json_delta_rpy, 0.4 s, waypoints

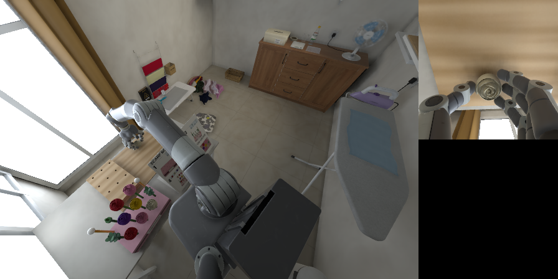R 777 86 828, 0 0 -100, -15 99 0, 50, tips 0 -36 176, 30 25 178, 0 37 179, -30 24 178. Base. Camera -9 106 1695, 41 -40 -82, -70 -71 0

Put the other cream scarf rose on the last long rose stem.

{"arm": {"position": {"x": -0.1, "y": 0.5, "z": 10.9}, "rotation": {"roll": -0.1, "pitch": 0.1, "yaw": -0.5}, "grip": 0.23, "thumb": {"thumb_x": 0.0, "thumb_y": 10.9, "thumb_z": -2.8}, "index": {"index_x": 0.0, "index_y": -1.9, "index_z": -1.2}, "middle": {"middle_x": 0.0, "middle_y": -10.9, "middle_z": -1.8}, "ring": {"ring_x": 0.0, "ring_y": -1.3, "ring_z": -1.0}}}
